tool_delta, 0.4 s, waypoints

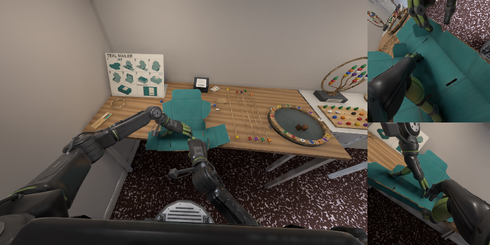R 37 546 290, -7 90 44, -2 -44 90, 31, tips 15 24 124, 24 70 126, 6 70 126, -10 40 66, -21 39 59. L -41 618 400, 0 100 2, -100 0 3, 96, tips 15 36 106, 21 -130 107, 4 -131 108, -12 -131 104, -31 -125 83. Base. Head 2 50. Camera 1417, 0 77 64, 100 0 0

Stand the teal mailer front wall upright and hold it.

R499502533503501500499t500501500i500500500m500500500r500500500l500500500 L503503510494501501500t500500500i500500500m502510506r500500500l500500500 B500500500
